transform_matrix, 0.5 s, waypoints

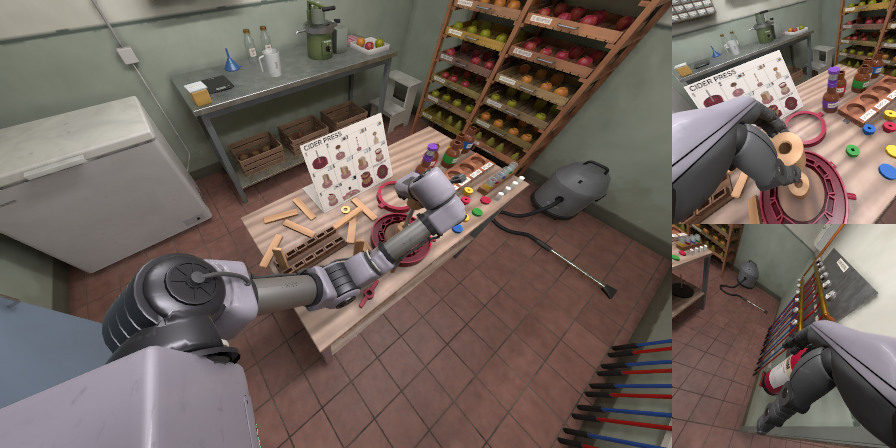R 423 -451 501, 0 0 -100, 100 0 0, 96, tips 15 -12 123, 26 105 124, 5 106 125, -16 106 122, -40 102 103. L 625 400 260, 39 -3 -92, -7 -100 0, 43, tips 15 -17 124, 23 -75 125, 5 -76 125, -12 -43 56, -28 -40 51. Base. Head 65 54. Camera 190 66 789, 24 53 -81, 91 -42 0
right matrix: 0.000 1.000 0.000 0.423 1.000 0.000 0.000 -0.451 0.000 0.000 -1.000 0.501; gripper: 0.096; thumb: 0.015 -0.012 0.123; index: 0.026 0.105 0.124; middle: 0.005 0.106 0.125; ring: -0.016 0.106 0.122; little: -0.040 0.102 0.103
left matrix: 0.918 -0.068 0.392 0.625 -0.062 -0.998 -0.028 0.400 0.393 0.002 -0.920 0.260; gripper: 0.043; thumb: 0.015 -0.017 0.124; index: 0.023 -0.075 0.125; middle: 0.005 -0.076 0.125; ring: -0.012 -0.043 0.056; little: -0.028 -0.040 0.051
base: 0.000 0.000 0.000
head: 1.142 0.946

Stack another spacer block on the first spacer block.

left matrix: 0.917 -0.068 0.392 0.626 -0.061 -0.998 -0.028 0.400 0.393 0.002 -0.920 0.244; gripper: 0.028; thumb: 0.018 -0.046 0.116; index: 0.022 -0.060 0.121; middle: 0.005 -0.061 0.120
